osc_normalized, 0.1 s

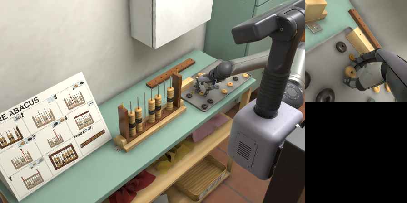R 489 -291 17, 0 0 -100, 100 0 0, 23, tips 13 21 105, 20 57 106, 5 56 105, -8 34 55. Base. Camera -266 753 1086, 54 -52 -66, -69 -72 0

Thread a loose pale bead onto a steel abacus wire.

[0.002, 0.004, 0.004, 0.000, 0.000, 0.000, 0.82, 0.000, 0.007, 0.001, 0.000, -0.014, -0.001, 0.000, -0.014, -0.001, 0.000, 0.000, 0.000, 0.000, 0.000, 0.000]
